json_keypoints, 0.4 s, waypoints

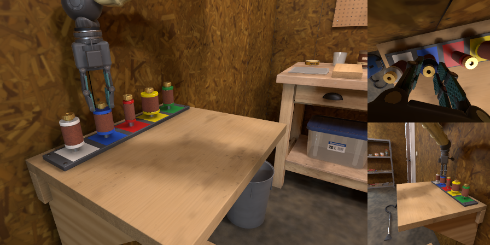R 966 -337 996, 1 -1 -100, -80 -60 0, 35. Base. Camera 631 208 1165, 19 -91 -37, -98 -19 -4
{"arm": {"points": [965.0, -336.5, 1115.5, 987.7, -320.7, 995.5, 943.6, -353.8, 995.5]}, "base": [0.0, 0.0, 0.000]}

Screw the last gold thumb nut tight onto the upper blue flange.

{"arm": {"points": [965.9, -335.6, 1116.5, 967.7, -307.8, 996.5, 966.1, -362.9, 996.4]}}
